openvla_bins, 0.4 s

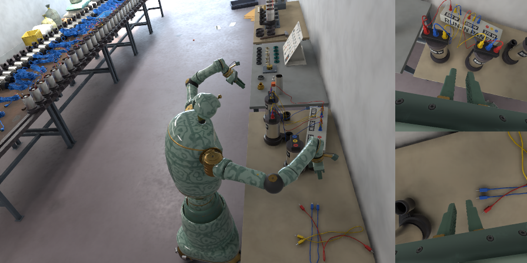R 632 226 1595, 33 76 56, -15 63 -76, 20. L 297 -301 2013, 75 57 33, -13 62 -77, 20. Base. Camera 1428, -17 -78 -61

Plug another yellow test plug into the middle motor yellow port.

106 182 110 125 81 139 46 128 128 128 128 128 128 46 128 128 128
